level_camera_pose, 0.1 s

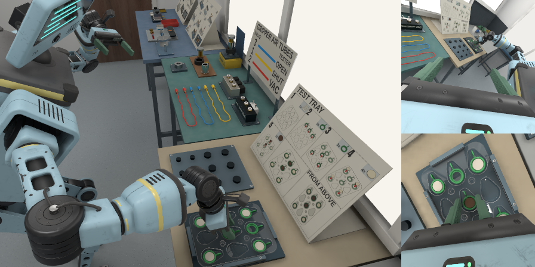R 84 708 449, 41 91 -1, -2 0 -100, 33. L -313 438 1039, 65 35 -68, -59 -35 -73, 110. Base. Camera 735, 0 63 78, 100 0 0
R521677362541591499498500400033 L422609510565535432441465427110 B500500500

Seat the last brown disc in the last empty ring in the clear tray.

R521676362541591499498500400039
